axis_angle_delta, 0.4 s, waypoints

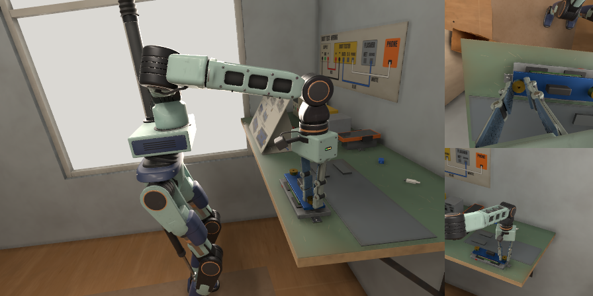R 440 -402 55, 0 0 -100, -36 93 0, 25. Base. Camera 232 -957 436, -2 93 -36, 99 -3 -12

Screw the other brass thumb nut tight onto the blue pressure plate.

position: 0.0 0.0 0.0; gripper: 4.0
base: 0.0 0.0 0.0
